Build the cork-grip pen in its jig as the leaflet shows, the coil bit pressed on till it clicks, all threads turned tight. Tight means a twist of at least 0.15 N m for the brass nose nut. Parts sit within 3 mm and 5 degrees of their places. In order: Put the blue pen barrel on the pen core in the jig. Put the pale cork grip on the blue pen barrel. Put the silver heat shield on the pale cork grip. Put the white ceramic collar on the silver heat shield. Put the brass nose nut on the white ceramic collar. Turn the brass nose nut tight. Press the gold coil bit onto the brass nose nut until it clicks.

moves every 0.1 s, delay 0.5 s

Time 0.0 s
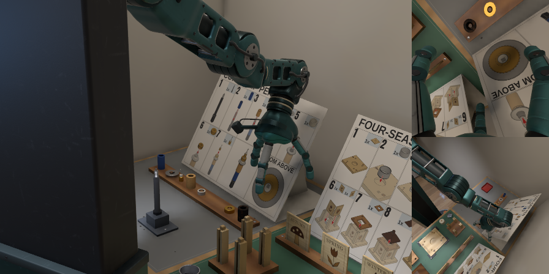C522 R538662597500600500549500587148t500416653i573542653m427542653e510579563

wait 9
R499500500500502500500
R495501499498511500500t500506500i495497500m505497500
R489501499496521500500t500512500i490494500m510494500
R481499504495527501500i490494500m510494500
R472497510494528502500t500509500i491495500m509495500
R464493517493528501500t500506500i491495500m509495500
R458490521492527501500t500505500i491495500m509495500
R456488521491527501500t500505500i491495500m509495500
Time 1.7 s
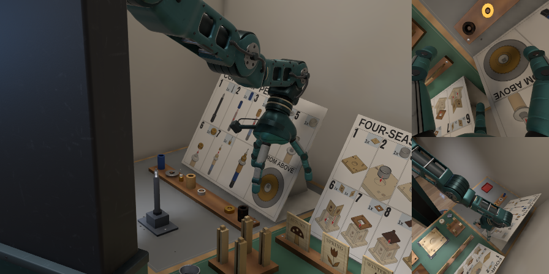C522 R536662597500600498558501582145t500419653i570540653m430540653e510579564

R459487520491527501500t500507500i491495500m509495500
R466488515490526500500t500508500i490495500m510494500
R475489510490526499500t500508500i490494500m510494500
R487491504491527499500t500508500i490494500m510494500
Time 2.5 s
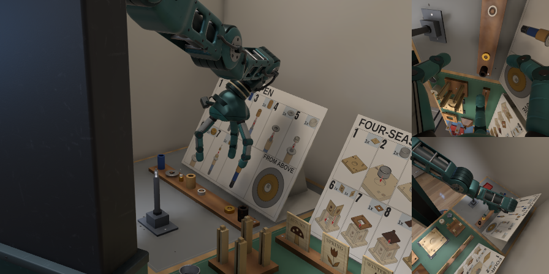C522 R508655609491597478598513514096t500439653i547527653m453527653e502577570

R527490474497529494500t500512492i490494492m510494492
R532490468498530493500t500511489i492495496m508495496
R536488464498532492500t500512488i498499499m502499499
R539486460498534491500t500511492i497499500m502499500
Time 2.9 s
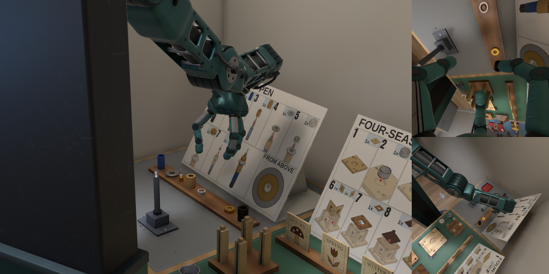C522 R507652607484595473596509473070t500449652i534520646m466520646e500586564

R541485457498535491500t500509495m501499500
R543485453498537491500t500506498
R545485451497540491500t500498502i494496497m506496497
R545485449497542492500t500493502i499500500m501500500
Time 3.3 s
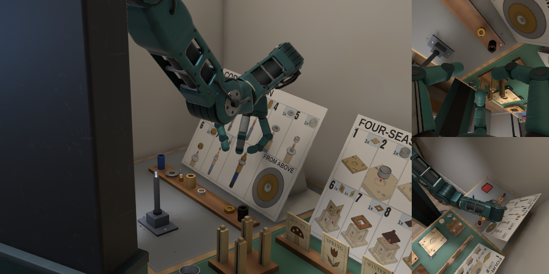C522 R517648598481595476579500439046t500462645i524514637m476514637e501598549

R545485448497542492500t500500499
R545485447498542493500t500505498
R544485446498542493500
R542485446498541493500
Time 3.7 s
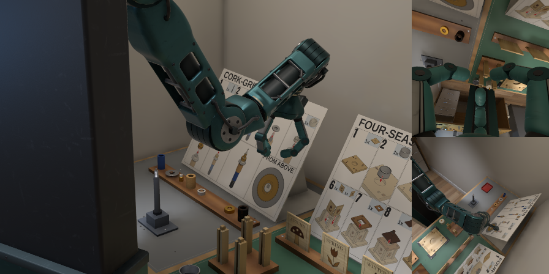C522 R536641577483597485531490405034t500474636i522512637m478513637e502605534

R541485447499539493500t500501500
R538486450500536493500
R535487453499533494500
R531488457499528494500
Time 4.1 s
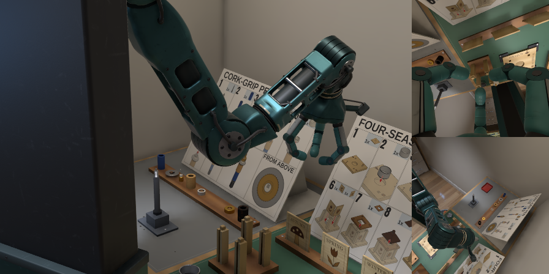C522 R555635556485599492469488406033t500473637i521512637m479512636e504607522

R527489462499524494500
R522491469500519495500
R517493476500514496500
R509496486499508498500
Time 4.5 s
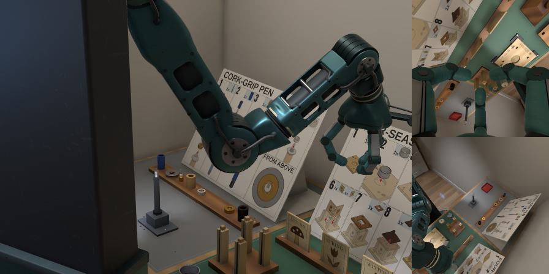C522 R571629534492600499423493437032t500475636i521512637m479512636e508607514

hold
hold
hold
hold
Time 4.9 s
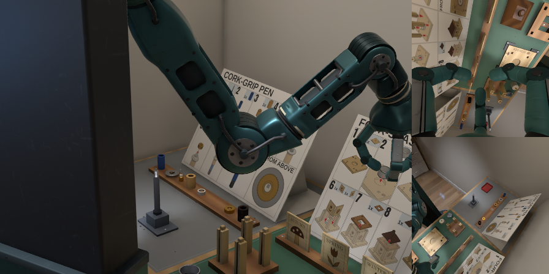C522 R582625519499600501406499465032t500475636i521512637m479512636e512605509

hold
B499500505
B496500514
B493500526
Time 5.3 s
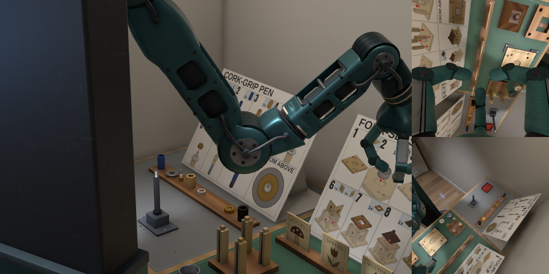C522 R584624517500600500405500470032t500475636i521512637m479512636e513604508

B491500537
R498499500 B488499546
R499500501 B486499555
B484499562
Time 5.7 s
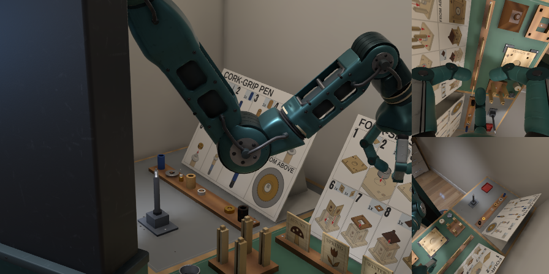C522 R583624517500600500405500469032t500475636i521512637m479512636e513604509

R500500500 B482499568
B480499574
B479499578
B479498582
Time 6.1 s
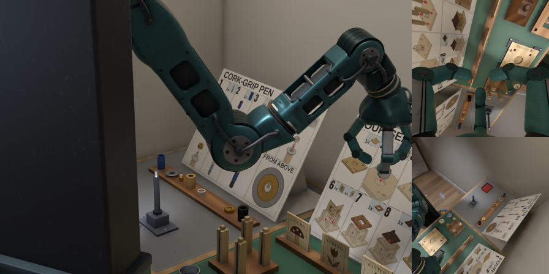C522 R577624528500600500409500458032t500475636i521512637m479512636e509604511

R499500500 B478498583
B478498583
B479498581
B480498578
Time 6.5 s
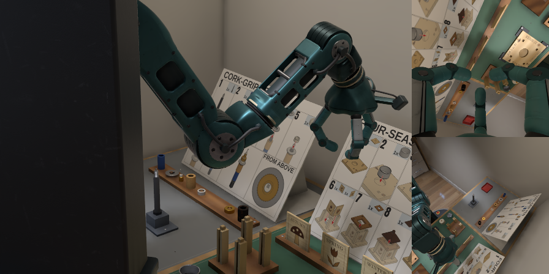C522 R564624544500600500419500441032t500475636i521512637m479512636e501604513

B480498574
R501500500 B482499569
B484499562
B486499555
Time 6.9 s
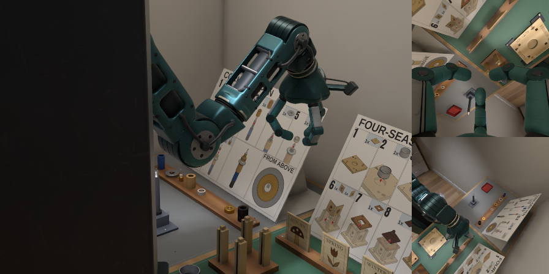C522 R546624558500600500434500425032t500475636i521512637m479512636e490604514

B488499546
B490499536
B493499526
R501500500 B496500516
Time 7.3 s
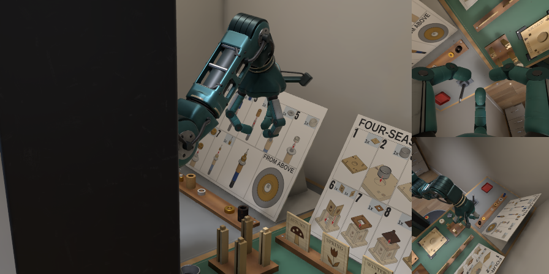C522 R524624568500600500454500411032t500475636i521512637m479512636e480604513

B500500506
B506500501
B515500500
B526500501
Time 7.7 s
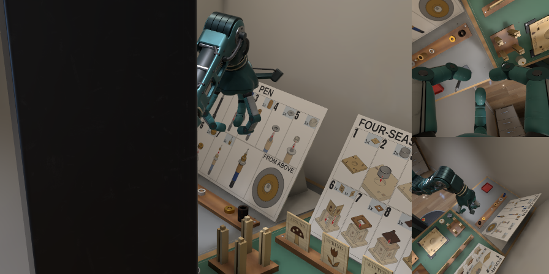C522 R511624572500600500466500406032t500475636i521512637m479512636e474604511

R499501503 B535500502
B543500502
B551500502
B558500501
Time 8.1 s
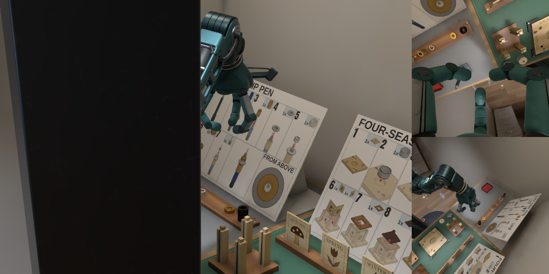C522 R509624573500600500467500406032t500475636i521512637m479512636e473604511

B563500501
B568500501
B570500501
B571500500
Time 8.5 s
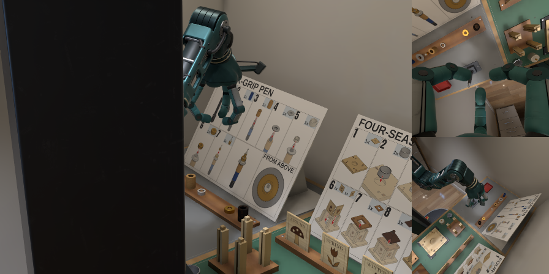C522 R503624587500600500467500406032t500475636i521512637m479512636e468604524

B571500500
B570500500
B568500500
B563500500
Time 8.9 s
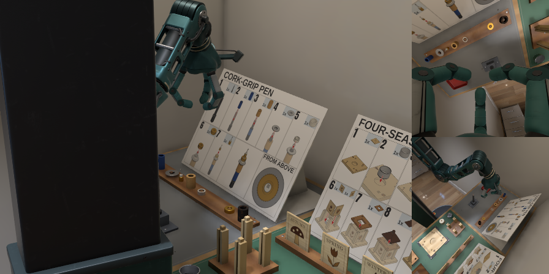C522 R492624612500600500467500405032t500475636i521512637m479512636e457604548

B557500500
B550500500
B542500500
B534500500
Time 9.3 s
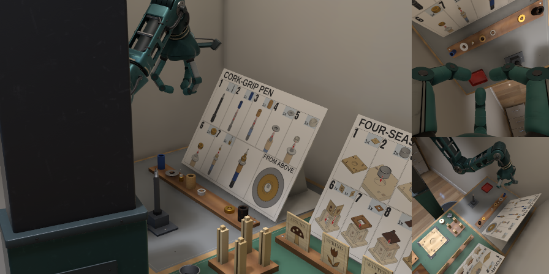C522 R479624640500600500467500405032t500475636i521512637m479512636e445604575

B525500500
B514500500
hold
hold
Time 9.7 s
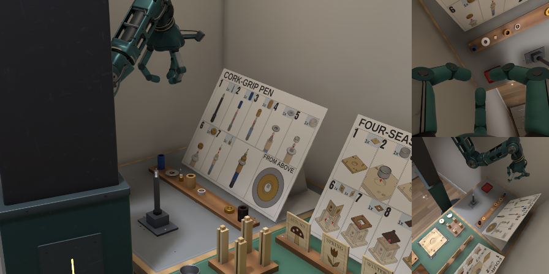C522 R470624661500600499467500405032t500475636i521512637m479512636e435604597

hold
hold
hold
hold
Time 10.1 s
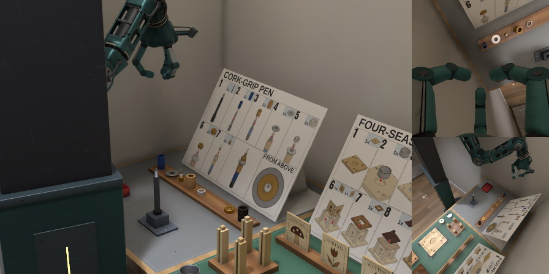C522 R466624670500600499468499405032t500475636i521512637m479512636e431604608

hold
hold
hold
hold
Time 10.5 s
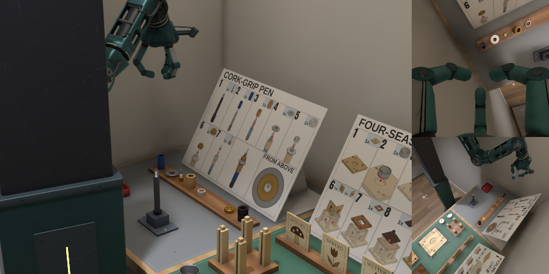C522 R467624669500600500467500405032t500475636i521512637m479512636e431604607

R499509499
R499520499
R499534497
R499544495
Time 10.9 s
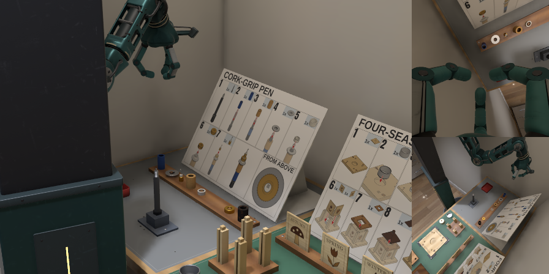C522 R467624669500600500467500405032t500475636i521512637m479512636e431604607

R498552493
R498554494
R498554495
R499553495
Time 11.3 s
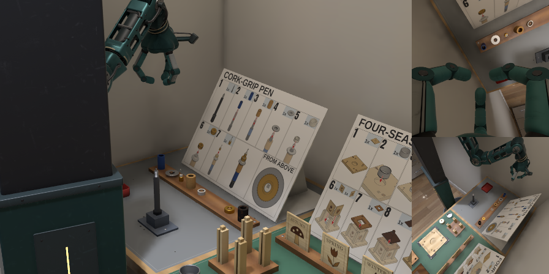C522 R466630669500600500467500405032t500475636i521512637m479512636e430605606

R499553496
R499550496
R499539497501501500500
R500527499
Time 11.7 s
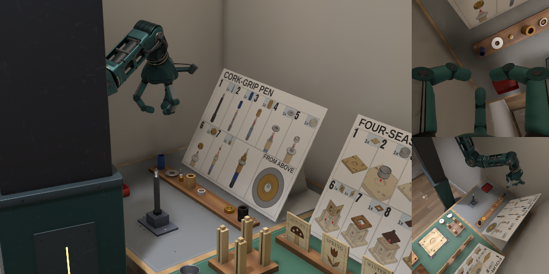C522 R466651666499600499467499405032t500475636i521512637m479512636e425610598

R500513500
R500504500
hold
hold
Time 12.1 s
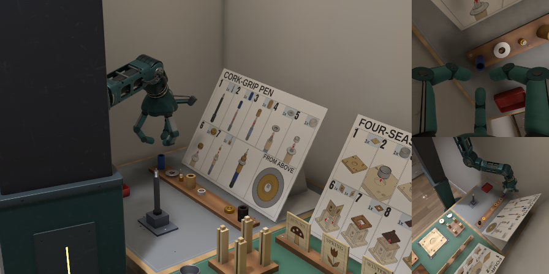C522 R465673665499600499467499405032t500475636i521512637m479512636e422612594

R500506501t500503500i498499500m502499500
R500513502t500502499i498499499m502499499
R500516501t500504498i495497497m505497497
R500514500500500499500t500499500i499499500m501500500
R500508500t500502499i497498498m503498498
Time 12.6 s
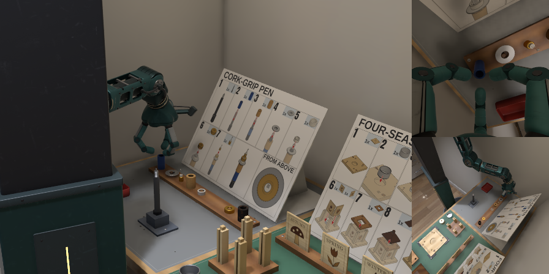C522 R465678664499600500467500406032t500475636i521512637m479512636e422612594

Rt500500502i501501502m499500502
Rt500501500i498499500m502499500
Rt500501501i500500501m500500501
Rt500505501i496498501m504498501
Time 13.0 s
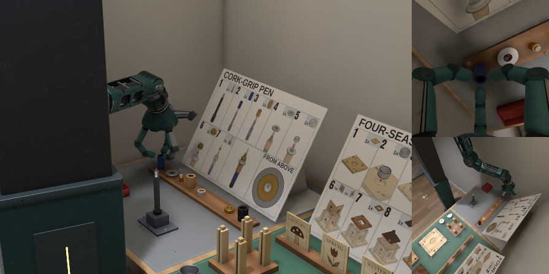C522 R465682665499600500467500406027t500478636i519511636m481511636e423611595

Rt500505501
Rt500505500i496498500m504498500
Rt500500499i499500499m501500499
Rt500502498i496498497m504498497
Rt500504496i493496495m507496495
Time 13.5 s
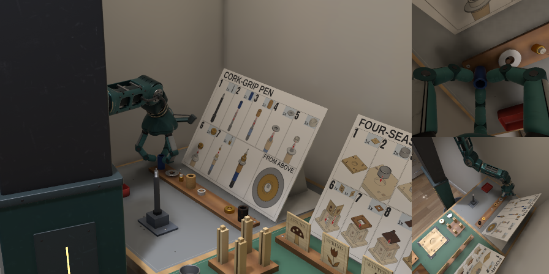C522 R465684665500600500467500406024t500479636i517510636m483510636e423611595

Rt500506496i491495494m509495494
hold
Rm507496495
hold
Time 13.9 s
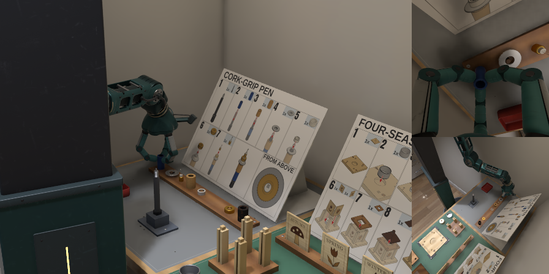C522 R465684665500600500467500406018t500483637i515509637m485509637e423611595

hold
R500493500
R500485500
R500471500
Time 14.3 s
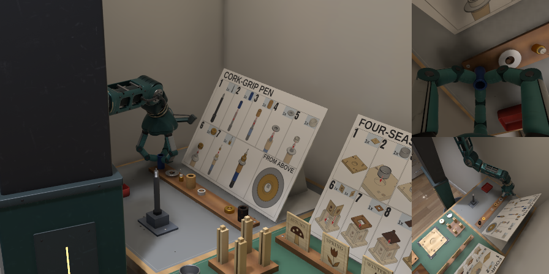C522 R465684665500600500467500406016t500483635i514508636m486508636e423611595

R500460499
R500452496
R500451491
R501453483
R501457475
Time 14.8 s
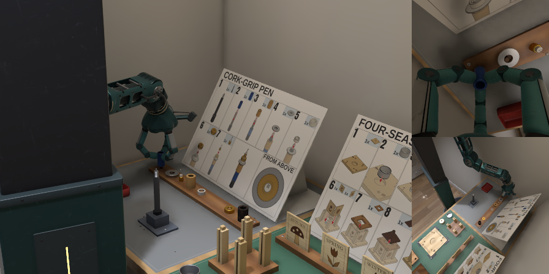C522 R465681665500600500467500406016t500483635i514508636m486508635e422611595

R501464465
R502472457
R502482452
R503489449
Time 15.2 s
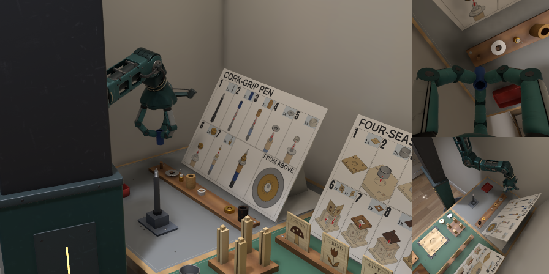C522 R465662663501600501467501406016t500483635i514508636m486508635e421612592

R503495448
R502498448
R502498447
R503498447
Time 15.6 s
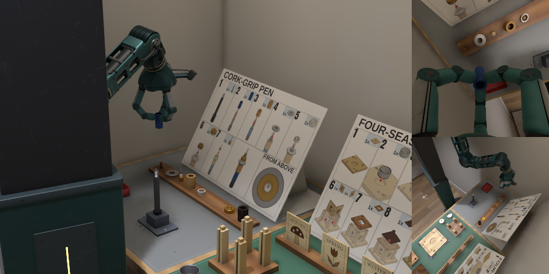C522 R466647650501600501467501406016t500483635i514508636m486508635e419614586

R503498448
R502498449
R502498449
R503498452
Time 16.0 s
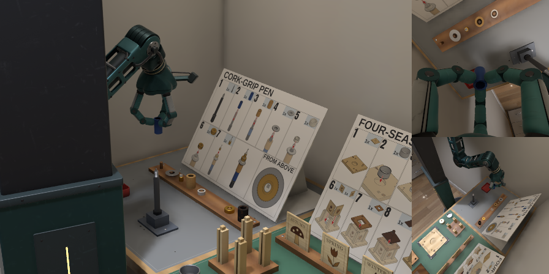C522 R467644628501600501467501406016t500483635i514508636m486508635e413616576

R502499462
R502500475
R501500487
hold
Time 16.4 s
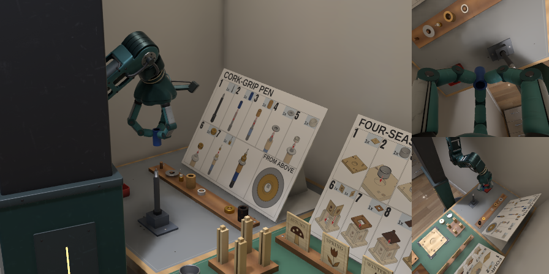C522 R468642606501600501467501406016t500483635i514508636m486508635e407617571

hold
hold
R500508500
R499516500
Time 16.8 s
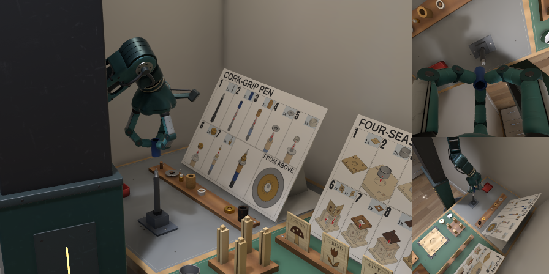C522 R468642590501600501467501406016t500483635i514508636m486508635e405617570

R498525500
R499531500
R500535500
R500535500500500500500
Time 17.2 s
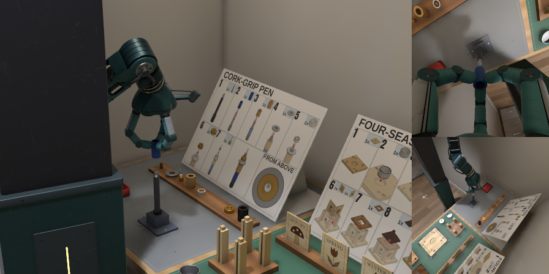C522 R468642589500600500467500406016t500483635i514508636m486508635e405617570

R500534500
R500534500
R499533500
R499531500
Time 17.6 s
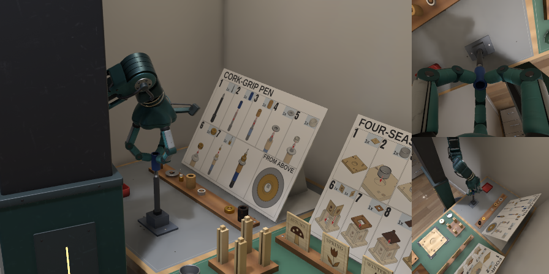C522 R468651589500600500467500406016t500484635i514508636m486508635e400617570

R500523500
R500515500
R500506500
R500502500
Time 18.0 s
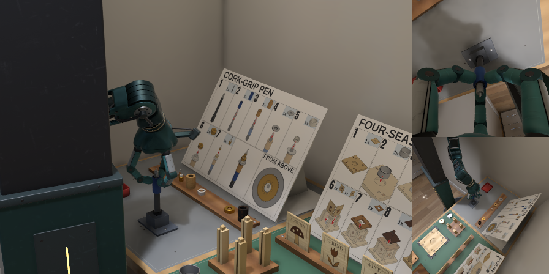C522 R468666589500600500467500406016t500484635i514508636m486508635e397616570

hold
Rt500504498i492495494m507495495
Rt500503499i494496496m506496496
Rt500501500i498498499m502499499
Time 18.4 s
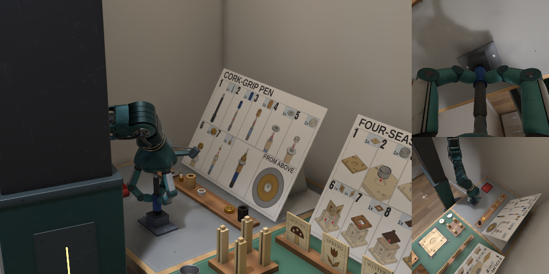C522 R468676589500600500467500406016t500484635i514508636m486508635e396616570

Rt500499500i501500500m499500500
Ri501501500m499501500
Rt500498500i502501500m498501500
Rt500498500i502501500m498501500
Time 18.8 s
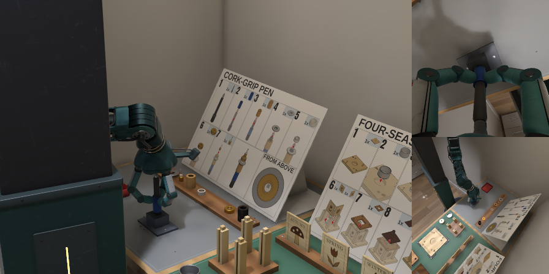C522 R468677589500600500467500406016t500483636i514508636m486508635e396616570

Rt500497500i502501500m498501500
Ri502501500
Ri502501500m498501500
hold
R500498500t500498500i503502500m497501500
R500491500t500494500i506503500m494503500
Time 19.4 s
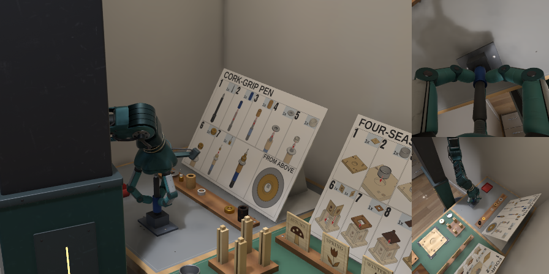C522 R468677589500600500467500406021t500481636i516509636m484509636e396616570

R500481500
R500467500500502500500
R500456501500504500500
R502451505500505500500
R505455512500506501500
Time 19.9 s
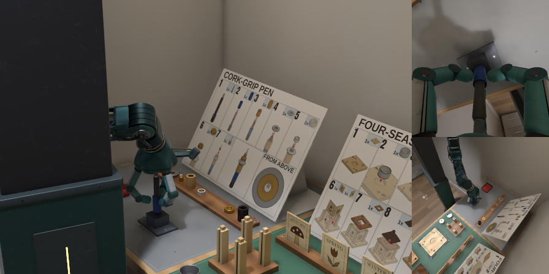C522 R468676589500600500467500406027t500478636i519511636m481511636e396616570

R512474527500506501500
R517495542500505501500
R520507549500505500500
R520511549500505500500
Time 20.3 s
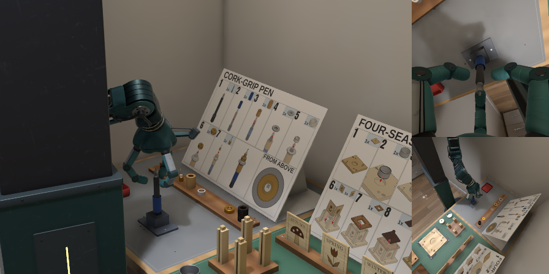C522 R468661589500600500463500407038t500473636i523514636m476514636e396616570

R520514549500505500500
R519516548501506499500
R518522545501506499500
R517528541501505499500
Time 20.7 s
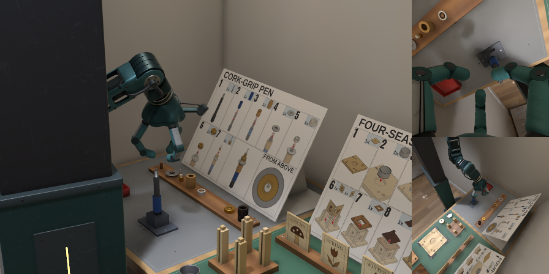C522 R472652600499600500457500410038t500473636i524514636m476514636e404617570

R514537532501505499500
R510542522501505499500
R505537511
R502526504
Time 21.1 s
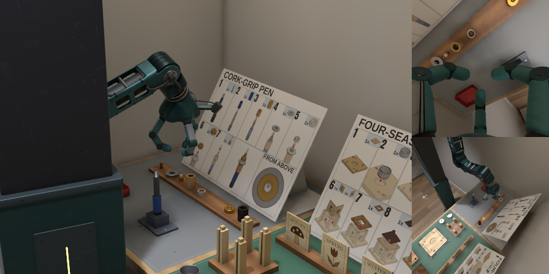C522 R482659623499600499449499414038t500473636i524514636m476514636e416616575

R500514500
hold
R500501499
hold
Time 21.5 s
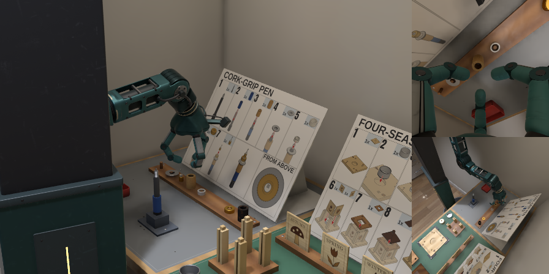C522 R487674635499600499443499418038t500473636i524514636m476514636e423614582

R500502499t500503500i498499500m502499500
R500508499t500502500
R500515499500501500500t500504499i495497498m504497498
R500517500t500499500i500500501m500500501
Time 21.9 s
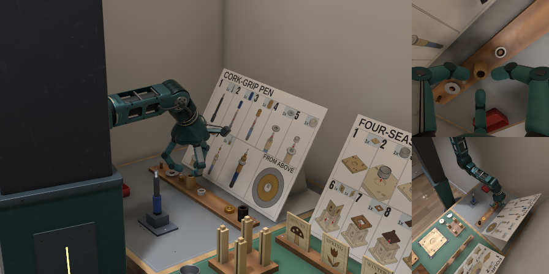C522 R487679636500600500443500418038t500473636i524514636m476514636e424614583

R500516500t500502499i497498499m503498499
R500510500t500500501i500500501m500500501
Rt500501500i497498499m502499499
Rt500500501i501500501m500500501
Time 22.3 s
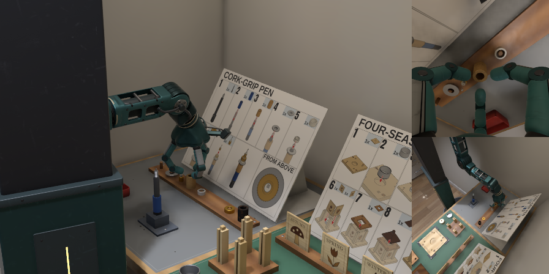C522 R487681635500600500443500418034t500475636i522513636m478513636e424614583

R500499500t500502501i498499501m502499501
Rt500504501i496498501m503498501
Rt500505500m504498500
Rt500505500i495497500m504497500
